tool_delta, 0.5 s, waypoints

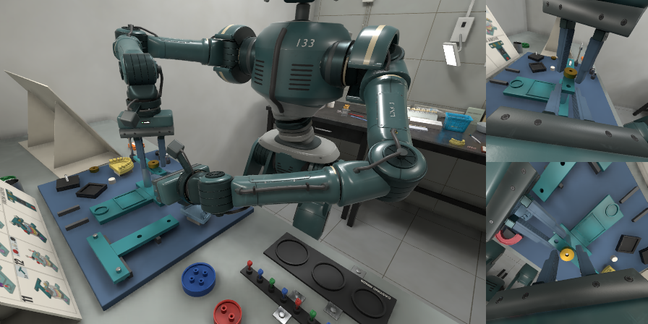R -207 277 526, 0 100 0, -97 0 -25, 34. L -182 303 502, -69 26 67, 70 0 72, 22. Base. Camera 1249, 1 46 89, 100 -3 0

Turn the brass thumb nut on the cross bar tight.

R500500500500500504466 L500501500501500500478 B499500500
